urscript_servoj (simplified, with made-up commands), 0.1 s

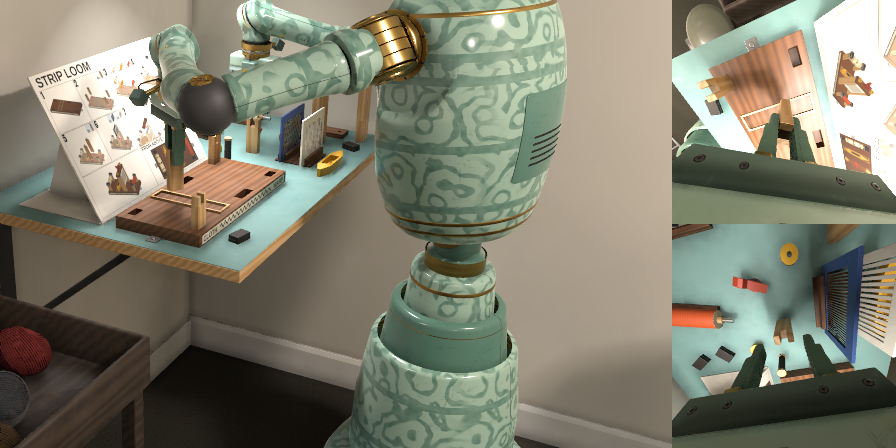R joints 73 1 -52 61 97 -133 -14, 585 -45 114, 0 0 -100, -96 -29 0, 52. L joints 65 65 -58 111 117 -117 152, 448 350 124, -1 0 -100, 95 -31 -1, 15. Torso joints 289. Base. Camera -742 1544 741, 51 -76 -40, -81 -58 7
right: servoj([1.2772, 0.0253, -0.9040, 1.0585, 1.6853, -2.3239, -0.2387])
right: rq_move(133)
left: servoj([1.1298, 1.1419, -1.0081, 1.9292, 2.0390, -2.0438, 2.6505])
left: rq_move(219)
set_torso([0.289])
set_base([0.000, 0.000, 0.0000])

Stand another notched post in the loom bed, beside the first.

left: servoj([1.1393, 1.1831, -1.0119, 1.8285, 2.0270, -2.0025, 2.7845])
left: rq_move(255)
set_base([0.000, 0.000, -0.0005])
